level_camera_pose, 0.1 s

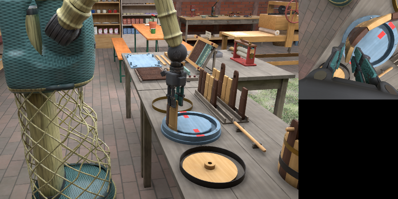R 124 485 1227, 0 100 0, 84 0 55, 30. Base. Camera 666, 0 36 93, 100 -1 0
R531621557500600500584500555030 B500500500

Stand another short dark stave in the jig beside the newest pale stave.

R531620557500600500584500554030
